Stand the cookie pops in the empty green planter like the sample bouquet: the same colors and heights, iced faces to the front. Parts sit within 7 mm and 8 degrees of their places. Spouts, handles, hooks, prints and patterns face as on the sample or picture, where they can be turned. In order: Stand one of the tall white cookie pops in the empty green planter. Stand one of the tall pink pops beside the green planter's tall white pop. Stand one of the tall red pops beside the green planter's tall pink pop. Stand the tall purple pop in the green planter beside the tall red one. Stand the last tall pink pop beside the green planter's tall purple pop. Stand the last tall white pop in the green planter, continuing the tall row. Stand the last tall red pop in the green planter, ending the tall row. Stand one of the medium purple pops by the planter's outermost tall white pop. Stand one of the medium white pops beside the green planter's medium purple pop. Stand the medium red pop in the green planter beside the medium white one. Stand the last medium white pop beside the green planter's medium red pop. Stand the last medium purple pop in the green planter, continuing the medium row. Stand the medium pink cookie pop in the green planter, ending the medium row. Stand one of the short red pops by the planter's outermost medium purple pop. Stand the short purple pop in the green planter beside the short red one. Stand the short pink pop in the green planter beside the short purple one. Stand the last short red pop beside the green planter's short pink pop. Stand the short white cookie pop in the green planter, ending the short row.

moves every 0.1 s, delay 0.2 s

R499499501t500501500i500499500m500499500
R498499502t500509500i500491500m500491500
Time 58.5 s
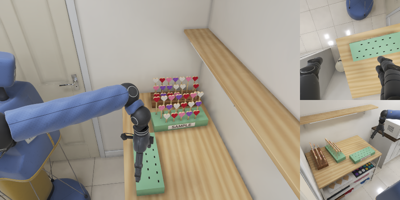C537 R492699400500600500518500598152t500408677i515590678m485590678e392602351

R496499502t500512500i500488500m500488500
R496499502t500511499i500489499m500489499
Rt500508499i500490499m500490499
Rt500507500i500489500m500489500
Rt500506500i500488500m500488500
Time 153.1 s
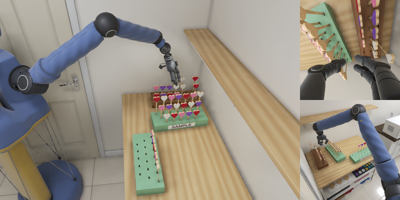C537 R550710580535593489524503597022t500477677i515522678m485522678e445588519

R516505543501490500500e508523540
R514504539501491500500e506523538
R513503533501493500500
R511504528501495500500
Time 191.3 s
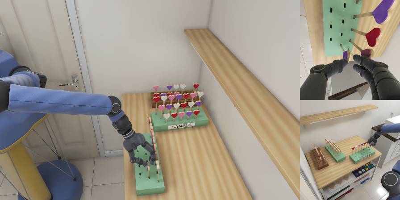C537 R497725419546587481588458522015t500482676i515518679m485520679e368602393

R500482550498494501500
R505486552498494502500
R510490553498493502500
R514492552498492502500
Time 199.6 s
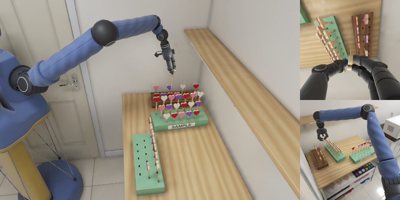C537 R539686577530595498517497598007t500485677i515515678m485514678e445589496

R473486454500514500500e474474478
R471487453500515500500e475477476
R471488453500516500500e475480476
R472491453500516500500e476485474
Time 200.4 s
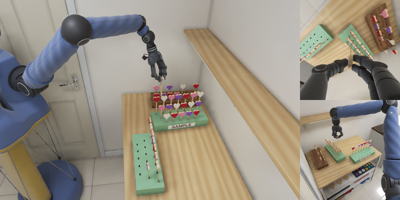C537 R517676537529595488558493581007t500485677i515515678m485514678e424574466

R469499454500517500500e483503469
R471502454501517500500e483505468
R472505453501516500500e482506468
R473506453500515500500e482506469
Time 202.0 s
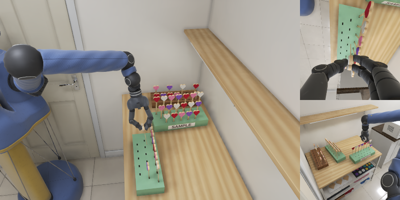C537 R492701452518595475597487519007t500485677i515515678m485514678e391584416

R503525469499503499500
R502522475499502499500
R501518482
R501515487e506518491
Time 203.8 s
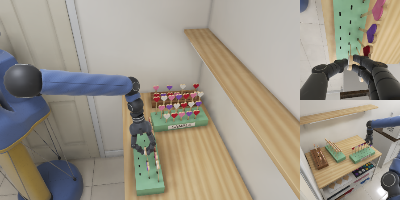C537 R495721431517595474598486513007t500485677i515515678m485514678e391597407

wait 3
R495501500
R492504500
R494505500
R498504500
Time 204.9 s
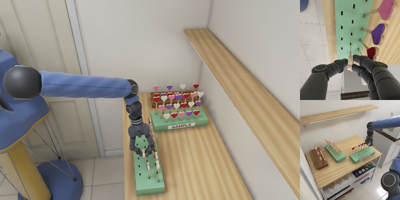C537 R493725431517595474598486513007t500485677i515515678m485514678e391598406

R501506502501496489500
R503508502501496490500
R505510502501496490500
R504511502501496490500
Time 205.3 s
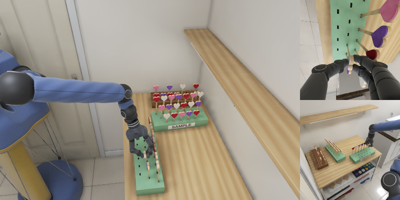C537 R494728431528593475595475517007t500485676i515515678m485514679e385600401

R502512501501497491500
R500511501501498492500
R499506502t500506498i500491497m500488495
R499501502501499498500
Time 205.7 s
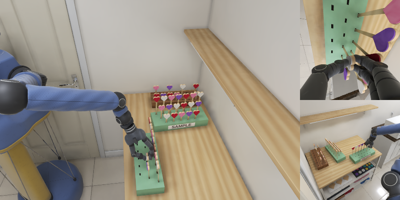C537 R497734431543588478590461522007t500486675i515516679m485516680e380606396

hold
hold
R499498501t500504499i500493497m500491496
R499497501t500501500i500498499m500497499
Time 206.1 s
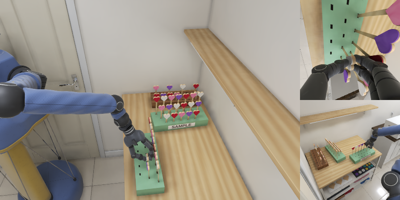C537 R496735431546587480588459522007t500487675i515517679m485516680e378608394

R499495501t500499500i500501500m500501500
R499490501t500498500i500502500m500502500
R499481501t500497500i500503500m500503500
R499473503t500501500i500500499m500499500
R496471509t500496500i500504500m500505500
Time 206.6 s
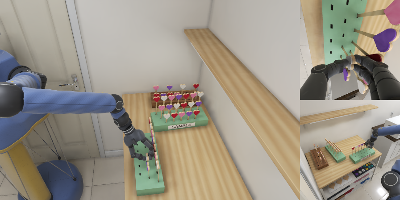C537 R496733431546587480588459522011t500485676i515518679m485518680e377607394

R493472517t500495501i500503500m500504499
R493474531t500494501i500503500
R497476542499500500500i500500499m500501498
R506481548499499501500t500498500m500500499
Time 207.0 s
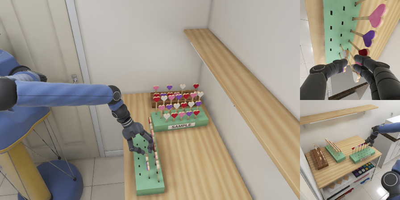C537 R495723433546586480588458522016t500482676i515521679m485520680e373601396

R513487550499498501500
R519491549498497500500m500499500
R522494548498495500500
R523495547498494500500
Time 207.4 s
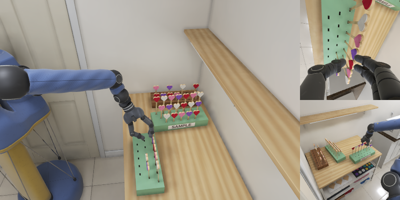C537 R496714451546587480588459523022t500478676i515521678m485522678e384596404

R523495546497494499500
R525496546497494499500
R525497546497493500500
R525497545497492500500
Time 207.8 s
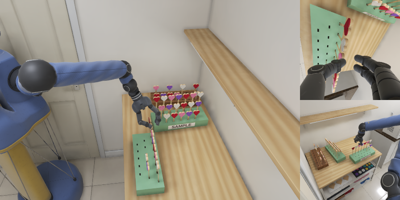C537 R507711475547586480586460532022t500477676i515521678m485521678e402596414

R526496545497491499500
R526496545496489499500
R525497544495489499500
R525498545495488499500
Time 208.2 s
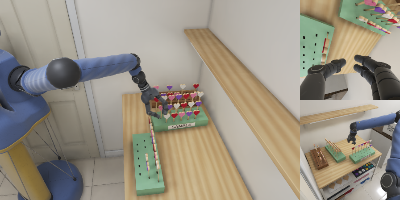C537 R519711495549585482582463544022t500477676i515521678m485521678e420601426

R525498544495487500500
R525497543495487500500
R524498542495487499500
R521499538496488499500
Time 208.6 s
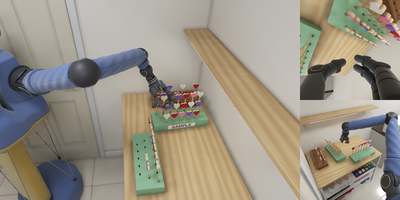C537 R531710515551584484572467561022t500477676i515521678m485521678e434608439

R519498534496488499500e521520521
R518497531496489499500e519520519
R517499529496490499500e516514520
R517500528496490499500e513506523
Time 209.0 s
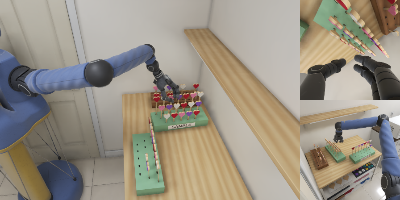C537 R542711532553584487560473575022t500477676i515521678m485521678e445615450

R516500528496489499500e511502524
R516499529497490499500e510499525
R517499528497490500500e509497527
R517500528497490500500e508495529
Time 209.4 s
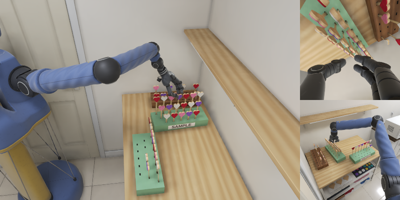C537 R550711545555583490547479585022t500477676i515521678m485521678e451617461

R518502530497489499500e507490535
R519502532496489499500e503481543
R520502533496489500500e504485546
R522503537496488500500e507495546
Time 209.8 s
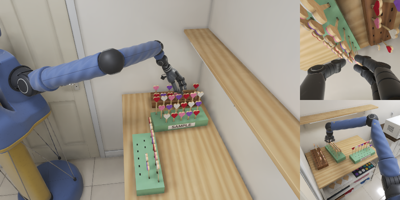C537 R559713558556583494534484593022t500477676i515521678m485521678e454612476

R524505538496488500500e508502547
R525507538497489500500
R526507539497489500500
R527507540497490499500
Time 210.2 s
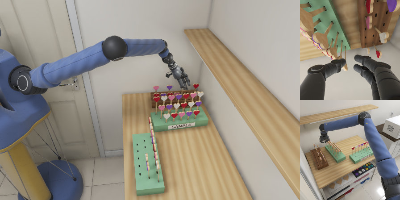C537 R569716575556583497518492598022t500477676i515521678m485521678e456607497

R527508540497491499500
R525509537498492499500
R522509534498493499500
R519509528499495499500
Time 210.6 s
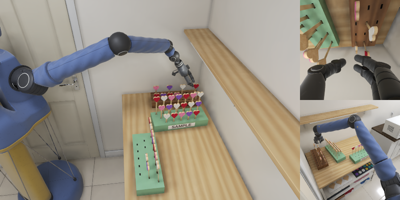C537 R582720593556583500504497600022t500477676i515521678m485521678e458611520

R516507524499496499500
R513506518500497499500
R508504514500497499500
R504504507
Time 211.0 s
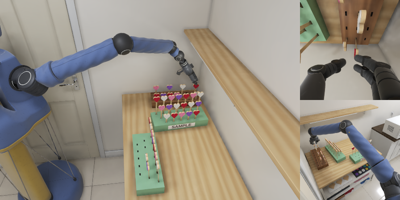C537 R590725605556583502496500600022t500477676i515521678m485521678e459620538

R502502504
R500499502
hold
hold
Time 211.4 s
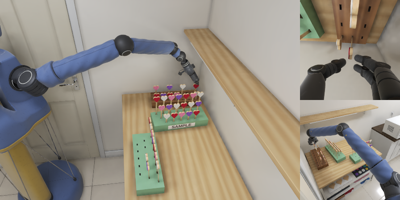C537 R594729610556583503493501600022t500477676i515521678m485521678e459624544

hold
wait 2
R498497498
R497497497
hold
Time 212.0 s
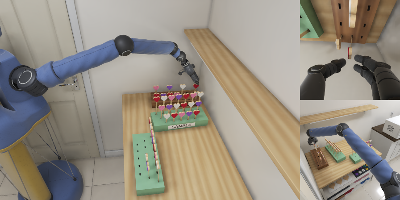C537 R595729611556583503493501600022t500477676i515521678m485521678e459624544

R498497499
hold
hold
R497502500
R496507500501499500500
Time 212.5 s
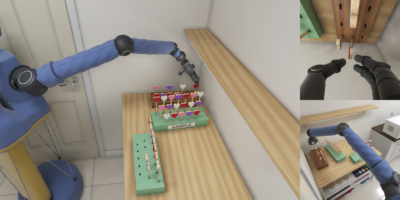C537 R594729610556583503493501600022t500477676i515521678m485521678e459624543

R497514499
R497518498
R497515499
R498507500t500504500i500496500m500496500
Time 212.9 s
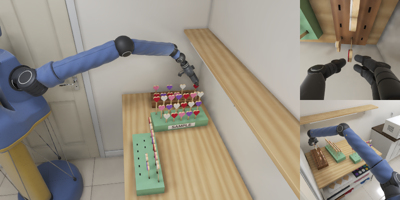C537 R594732610556583504492500600022t500477676i515521678m485521678e460626543

R498500501i500495500m500495500
Rt500504500i500495500m500495500
Rt500504500i500495500m500495500
Rt500504500i500495500m500495500
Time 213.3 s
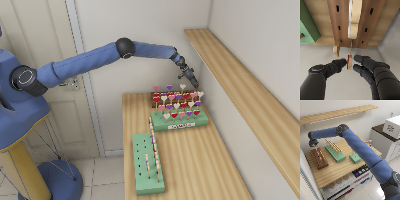C537 R594737611556583504492500600016t500480676i515519678m485519678e461628543

Rt500504500i500495500m500495500
Rt500501499i500499499m500499499
Rt500504498i500497498m500497498
R498494500t500508496i500495497m500495497
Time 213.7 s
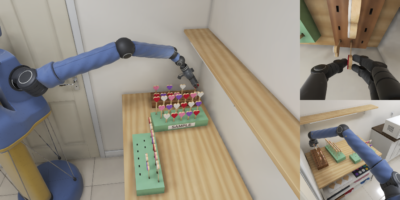C537 R594737611556583504492500600009t500483677i515514679m485514679e461628543

R498489500t500509497i500494498m500494498
R498483499
R498478499
R498471500t500507497m500494498
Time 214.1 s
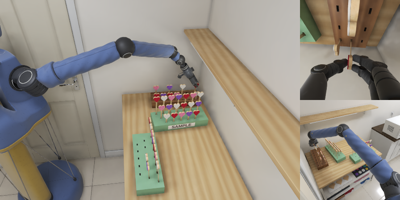C537 R594735611556583504492500600008t500484676i515514678m485514678e460627543

R497468498
R488468492500502500500
R478470484500503500500
R470470478500504500500
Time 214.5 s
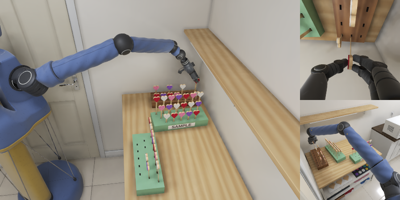C537 R593723610556583504492500600008t500484676i515514678m485514678e459621541

R466470474500505500500
R463469472500505500500
R462470471500506500500
R462471471500507500500
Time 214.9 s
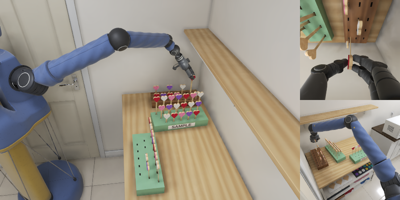C537 R580711600557582502498499600008t500484676i515514678m485514678e456608527

R462472470500508501500
R462473470499508501500
R462473469499509500500
R462473469500510500500
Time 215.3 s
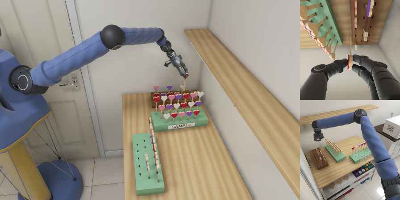C537 R564699588557582497508498600008t500484676i515514678m485514678e452598508

R462474467500511501500
R462476467500512501500e488485482
R463477466500513500500e478471492
R463479465499514500500e475469495
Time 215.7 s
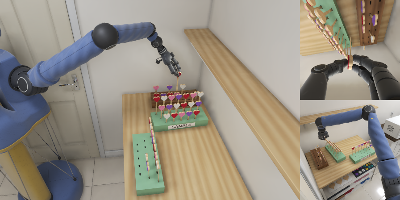C537 R548688574557582490522497597008t500484676i515514678m485514678e446591493

R462480464499514500500e473468497
R464483461500515501500e476473493
R465484460500516501500e481482489
R466488459500516500500e478479494
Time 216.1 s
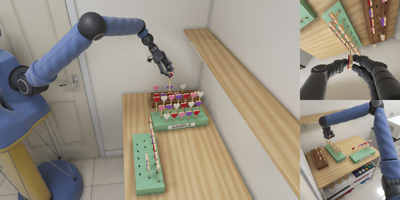C537 R532680558555581479541496591008t500484676i515514678m485514678e434578487

R467491458500516500500e477479494
R467493457500516500500e482486489
R468496456500517500500e479483494
R470499455501517500500e479483494
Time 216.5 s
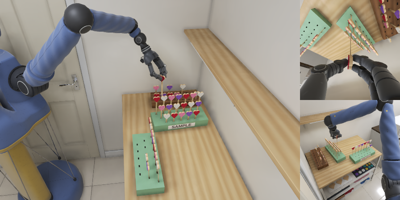C537 R520676542550581470558494581008t500484676i515514678m485514678e423568481

R470500455501516500500e485492486
R470501454500516500500
R471502454500515500500
R472504455500514500500e486495485
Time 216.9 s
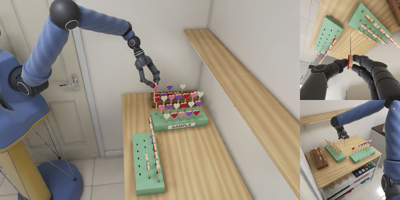C537 R505676520542581460577492563008t500484676i515514678m485514678e413561474

R473507454500514500500e480488494
R477511454500514500500e487495490
R483517454501512500500e497507480
R491523453501511500500
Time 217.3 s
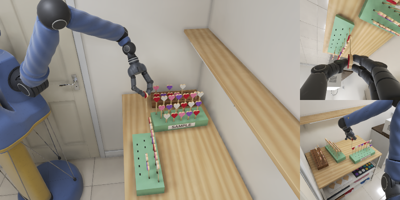C537 R493679500533581452588491546008t500484676i515514678m485514678e405558467

R495526453500510500500
R497528455500509500500
R499529457500508500500
R501529458500508500500
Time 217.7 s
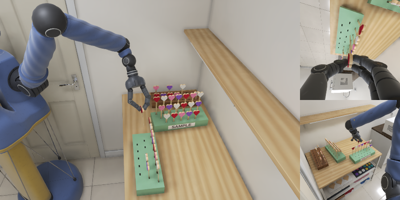C537 R490691479525582449595490531008t500484676i515514678m485514678e404562456

R502530460500507499500
R502530462500506499500e511518487
R503529465500505500500
R503525471500503499500
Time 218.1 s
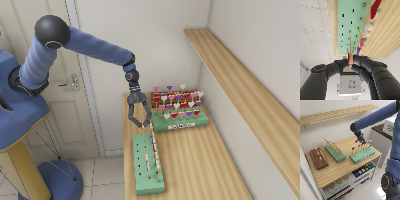C537 R491705461519582447598490520008t500484676i515514678m485514678e407570448

R502523476500503499500
R501519482
R500515487500502500500
R500511493
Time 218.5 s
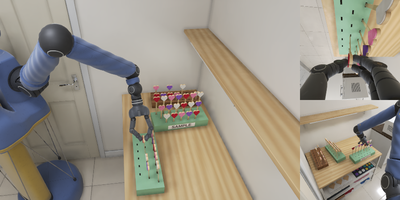C537 R493717448516582446599490514008t500484676i515514678m485514678e411576443

R499507497i500493497
R499502499
hold
hold
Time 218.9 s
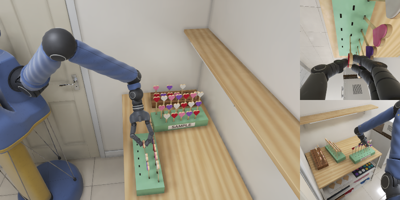C537 R493722445515583446599490513007t500484676i515514678m485514678e413579442

hold
hold
hold
R499499500
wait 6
R501499499
R504499499
R503500499
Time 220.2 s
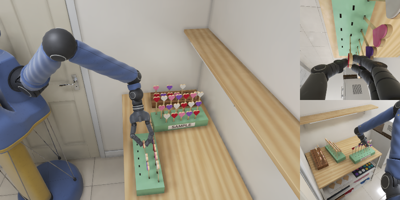C537 R493722445516582446599490513007t500484676i515514678m485514678e414579442

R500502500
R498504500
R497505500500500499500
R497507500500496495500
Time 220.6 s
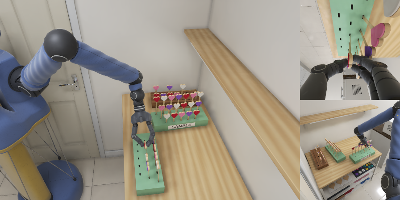C537 R495722445515583446599490513007t500484676i515514678m485514678e415580442

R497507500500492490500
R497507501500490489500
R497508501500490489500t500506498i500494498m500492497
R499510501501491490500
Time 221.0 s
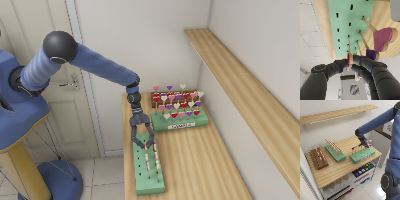C537 R495726445522581446597485517007t500484676i515514678m485514678e413581439

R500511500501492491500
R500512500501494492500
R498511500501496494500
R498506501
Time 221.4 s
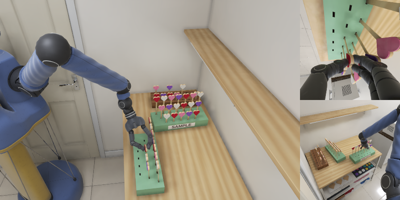C537 R495731445543576451590469531008t500485676i515514678m485515678e410582434

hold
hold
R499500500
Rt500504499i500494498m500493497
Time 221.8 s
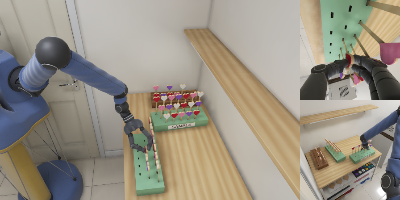C537 R495734446549574453587464534008t500485675i515515678m485515678e410584433

Rt500501500i500498499m500498499
R498499500t500499500i500501500m500501500
R498496500t500498500i500502500m500502500
R498491500t500496500i500503500m500503500
R498481500t500496500i500503500m500503500
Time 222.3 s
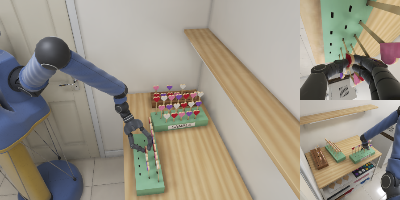C537 R495734445549574453587464534009t500484676i515516679m485517679e410584432

R498472502i500503500m500503500
R495471509500498500500t500497501i500503500m500503500
R492474518500497501500e491486506
R492476531500496502500e499498501
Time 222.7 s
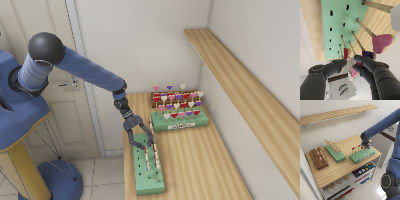C537 R495725446549574454587464535018t500480676i515520679m485520679e405580432

R496477543499495502500t500498500i500501499e507510495
R504482549499494502500m500500499e517512504
R512487550499493503500e525508516
R518492551499492504500e529508520
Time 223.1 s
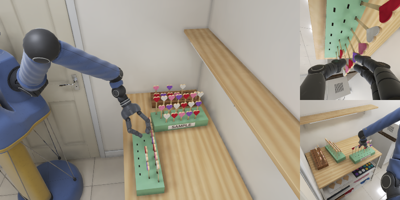C537 R493715462550575457585467541021t500478676i515521678m485522679e402577432

R521494550499491503500
R522495549499490503500
R522495548499490504500
R523496548499489504500
